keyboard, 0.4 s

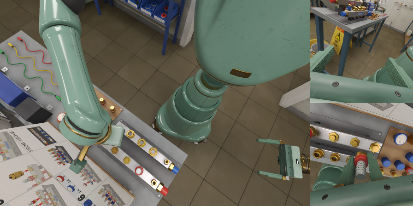R -116 510 80, 0 100 -1, -99 0 15, 26. L 451 619 41, -96 21 19, 18 -6 98, 110. Base. Camera 673, 5 92 38, 100 -6 0

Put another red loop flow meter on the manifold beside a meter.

R> d36 f12 s28 q21 x26
